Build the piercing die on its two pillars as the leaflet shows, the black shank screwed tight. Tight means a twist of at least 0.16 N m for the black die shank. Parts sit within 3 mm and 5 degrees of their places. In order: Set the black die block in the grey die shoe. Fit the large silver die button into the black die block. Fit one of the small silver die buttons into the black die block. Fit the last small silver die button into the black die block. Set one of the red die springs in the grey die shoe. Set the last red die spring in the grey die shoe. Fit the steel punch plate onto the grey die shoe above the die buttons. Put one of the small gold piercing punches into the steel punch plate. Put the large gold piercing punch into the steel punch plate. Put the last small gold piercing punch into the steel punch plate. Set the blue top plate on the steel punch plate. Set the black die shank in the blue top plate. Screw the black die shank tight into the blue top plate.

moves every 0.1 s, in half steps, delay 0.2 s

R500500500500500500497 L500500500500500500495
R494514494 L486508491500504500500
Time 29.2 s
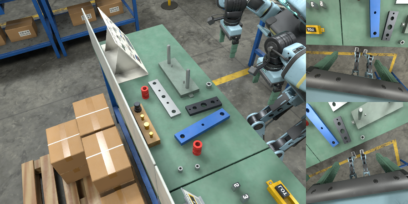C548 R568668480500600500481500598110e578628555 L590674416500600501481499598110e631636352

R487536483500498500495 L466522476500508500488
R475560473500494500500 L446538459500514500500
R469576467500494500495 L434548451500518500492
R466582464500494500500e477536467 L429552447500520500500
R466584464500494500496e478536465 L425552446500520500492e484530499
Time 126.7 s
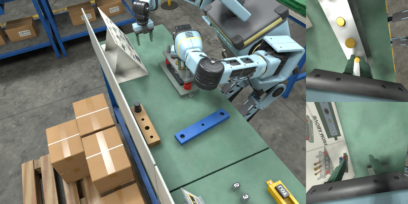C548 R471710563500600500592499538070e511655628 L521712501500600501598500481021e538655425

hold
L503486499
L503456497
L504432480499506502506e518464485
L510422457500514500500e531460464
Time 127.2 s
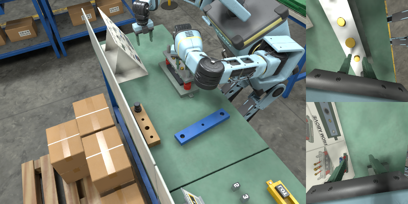C548 R471710563501600500592499538070e511655628 L521711501500600501598500481033e538655425

L517438430500522500508
L520466408500528500500
L523500396500532500506
L523518396500532500500e564530414
L523530398498532499506e569534417
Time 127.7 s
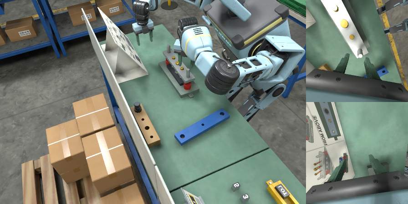C548 R471710563501600500592499538070e511655628 L524695487499600501594501466046e547649413

L523540402498530499500e570540426
L523546404498530499507e575544432
L523548402498530499500e582540436
L523546402500530500506
L521544404500530500500
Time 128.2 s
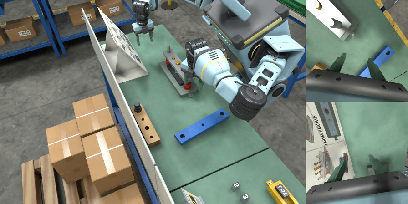C548 R471710563501600500592499538070e511655628 L531705457500600501578501438065e566659391

L523548404498530499506
L522546406498530499500
L519540416498526499504
L516532432500522500500
L510522455500514500500
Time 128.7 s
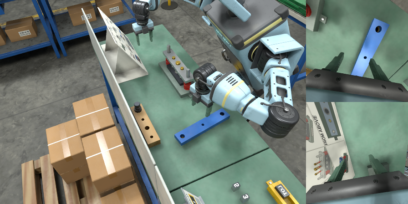C548 R471710563500600500592500538070e511655628 L537717431500600501558501419081e591669378

L502510480
L499502496498502499500
hold
L500500500
hold
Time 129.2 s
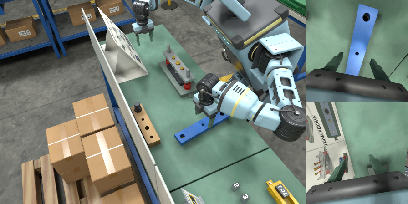C548 R471710563500600500592499538070e511655628 L539721423500600501551501414081e601672376

hold
L500522500502500501492
L500542500
L501548498500500500500
L500540500e500506500
L500536500e500502500
L500530500
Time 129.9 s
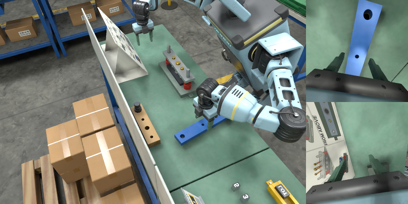C548 R471710563500600500592499538070e511655628 L539728422500600501551501414073e601674376

L500520500
L500508500
hold
L500500500
hold
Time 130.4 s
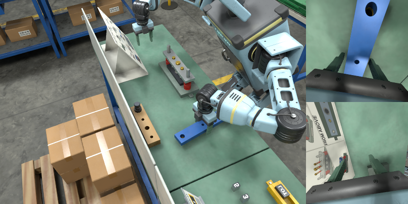C548 R471710563501600500592499538070e511655628 L539735422500600501551501414073e601675376

hold
L500500500500500500460
L500500500500500500460
L500500500500500500460
L500500500500500500460
L500500500500500500490
L500500500500500500490
L498486506500498500490
L494458517500492500500
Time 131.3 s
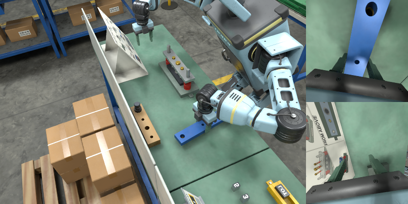C548 R471710563500600500592499538070e511655628 L538735422499600501551501414056e601675376

L484428537499482502500
L477408558499472502500
L473408569500466500500
L472410573500466500500e420458524
L472414573500466500500e420452531
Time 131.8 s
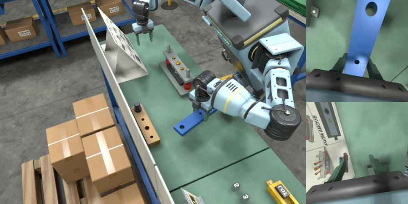C548 R471710562500600500592499538070e511655628 L536723430499600501562501422056e594672378

L473414575499464502500e423450536
L473420575500464500500e427452543
L471428575500466500500e430452547
L472444573500466500500e436460548
L474460572501466503500e444464549
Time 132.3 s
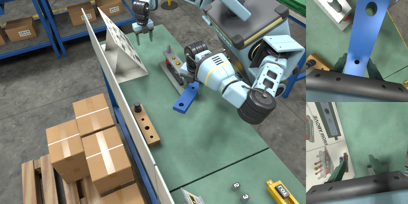C548 R471710562500600500592500538070e511655628 L529701449500600501585501447056e573660387

L474478572502464501500e448470550
L474488574500464500500e446474556
L471496575500464500500e447480560
L471494577500464500500e453476560
L473494575500462500500e457478562
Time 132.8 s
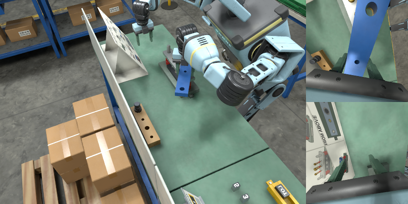C548 R471710563501600500592499538070e511655628 L521693471500600500598500482056e556651401

L474492574500462500500e461480563
L473492575502464501500e464482564
L473494575502464501500e467482569
L474494572500466500500
L478492562500470500500
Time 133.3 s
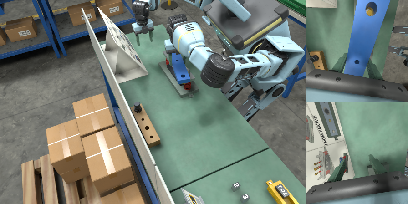C548 R471710563501600500592499538070e511655628 L513693492500600501598500518056e544646419

L486492544499478502500
L493494521
L499494504502498501500
L500494500
hold
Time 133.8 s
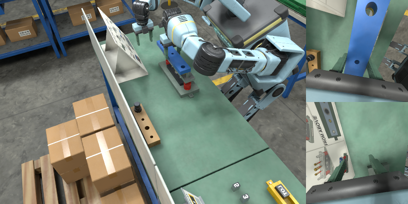C548 R471710563501600500592499538070e511655628 L509693504500600500593500538056e539644432

hold
hold
hold
L519492519
L536494539
L538498544
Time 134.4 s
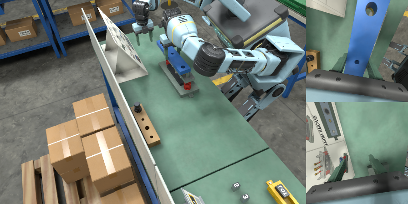C548 R471710563501600500592499538070e511655628 L509693504500600501592500538056e539644432

L529504533e495494522
L514510515e497500510
L505516504e497506503
L502520501e498506499
L502520501e497506501
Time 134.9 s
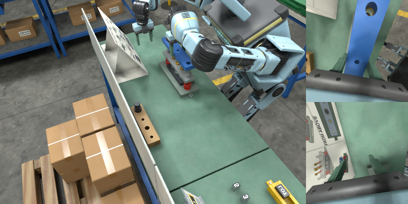C548 R471710563500600500592499538070e511655628 L516695512500600501592500538056e537643437

L500528500e496512499
L500538500e494518500
L501536498e494518498
L500526500e495514503
L502512501e497508501
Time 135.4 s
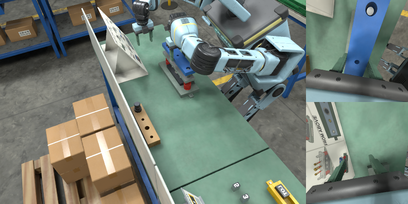C548 R471710563501600500592499538070e511655628 L516703512500600501592500538056e536647437

Le500500500
L502496501
hold
hold
L500502500500500500514
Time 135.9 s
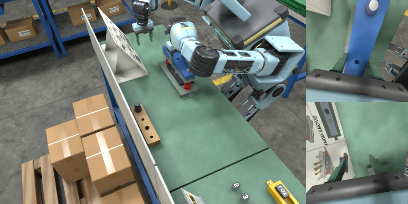C548 R471710563500600500592499538070e511655628 L516709512500600501592499538056e535649437

hold
hold
L500502500
L500486500
L501456498
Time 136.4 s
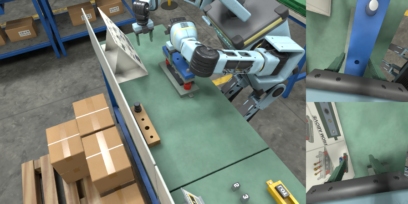C548 R471710563500600500592499538070e511655628 L516709512500600501592500538070e535650437

L488444486500494500500
L468458462500484500500
L448476439500474500497e516490463
L438492425500466500500e515498461
L434502419500464500500e515502461
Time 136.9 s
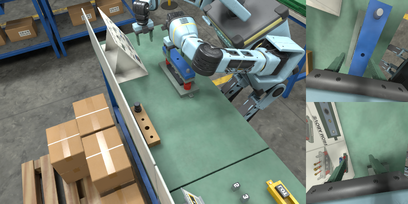C548 R471710563500600500592499538070e511655628 L512699507500600501589500545069e537646435

L432508419500464500500e512510464
L432512419498464499495e511514468
L432516419497464501500e506516477
L432518419499464502500e504516480
L433518421500466500500e502518486
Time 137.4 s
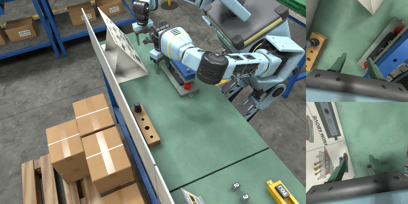C548 R471710563500600500592500538070e511655628 L494700486500600501569499572062e541648425

L434518419500466500496e498516493
L433520421499464502500
L433518421499464502500
L435520422500466500500
L443516431497470501497
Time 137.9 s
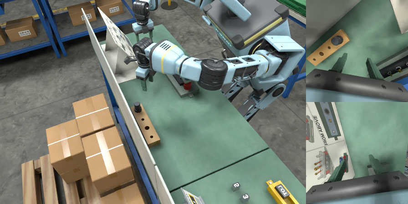C548 R471710563500600500592500538070e511655628 L475705464500600501541499591058e541652422

L453512445497476501500
L469506465499484502500
L486504485
hold
L498500499500500500500
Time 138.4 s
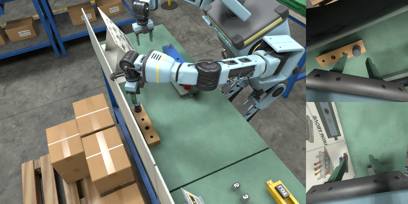C548 R471710563500600500592499538070e511655628 L463709449500600501521499598055e537658426

hold
hold
hold
L500520500500500500492
L500542500
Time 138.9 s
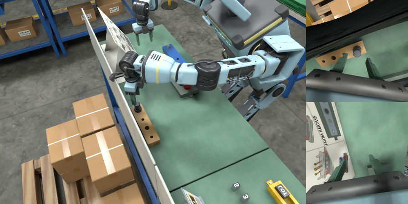C548 R471710563500600500592499538070e511655628 L462709449499600501520499598055e537658427

L500548500e499516496
L500542500
L500534500
L500530500
L500520500
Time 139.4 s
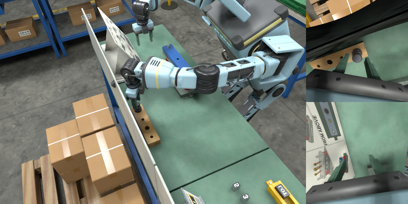C548 R471710563500600500592499538070e511655628 L462719449499600501520499598047e537662426

hold
L500502500
hold
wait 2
L500500500498500499460
L500500500498500499460
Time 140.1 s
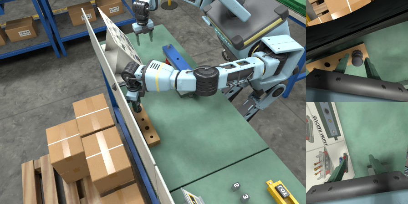C548 R471710563500600500592499538070e511655628 L462723449499600501520499598047e536664426

L499500502500500500460
L500500500500500500469
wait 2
L501484503
L504456506500498500500
L520438523502490501500
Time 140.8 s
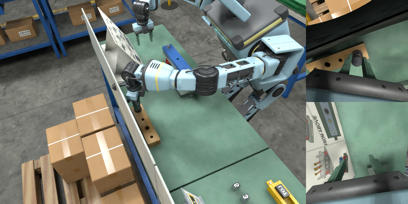C548 R471710563500600500592499538070e511655628 L462723449500600500520500598029e536664426

L542442552500476500500e515458480
L557454569500468500500e518454483
L564458576500466500500
L566464576500466500500
L563458577500466500500
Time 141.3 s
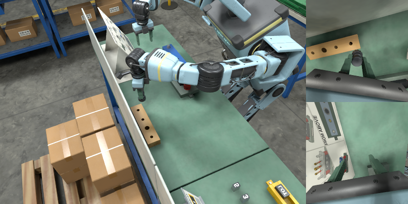C548 R471710563500600500592499538070e511655628 L468711457499600500508500600029e539655423

L565460578503466499500
L564460580503466499500e506462515
L563462577500466500500e506458519
L563462577500466500500e504458527
L565462578501466498500e502462532
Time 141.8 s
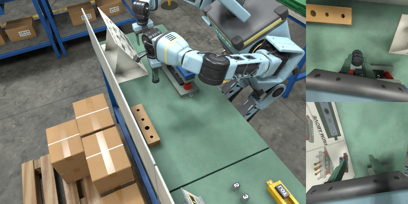C548 R471710563501600500592499538070e511655628 L488700479500600500474499596029e542646423

L565462578501466498500e503462535
L565470578500466500500e504460539
L565480578500464500500e503464543
L559490570500468500500e501472540
L545500555502476501500e501480534
